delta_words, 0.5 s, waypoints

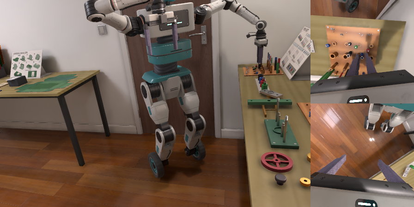R 14 188 1109, 0 100 0, 91 0 42, 128. L 725 463 1672, 0 100 0, 9 0 100, 22. Base. Camera 1264, -5 39 92, 99 13 0

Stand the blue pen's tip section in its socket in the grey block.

R right 0 L down 1 tipaway 0 close 22 B500500500
